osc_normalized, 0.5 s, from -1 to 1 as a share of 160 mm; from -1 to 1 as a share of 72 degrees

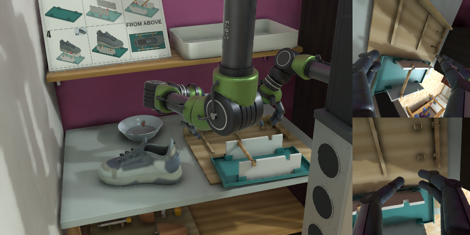R 473 -55 868, 20 -13 -97, -6 -99 12, 26, tips 0 -22 145, 12 21 147, -12 21 146. L 465 162 913, 20 -57 -80, 22 -77 60, 116, tips 0 67 145, 12 -66 147, -12 -66 147. Base. Camera -628 509 1458, 89 -19 -42, -23 -97 -5

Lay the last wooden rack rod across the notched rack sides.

[0.377, -0.454, -0.211, -0.032, -0.002, 0.040, 0.60, 0.000, 0.000, 0.000, 0.000, 0.000, 0.000, 0.000, 0.000, 0.000, 0.001, -0.002, 0.000, 0.000, 0.000, 0.000, -0.84, 0.000, 0.000, 0.000, 0.000, 0.000, 0.000, 0.000, 0.000, 0.000, 0.000, 0.000, 0.000]
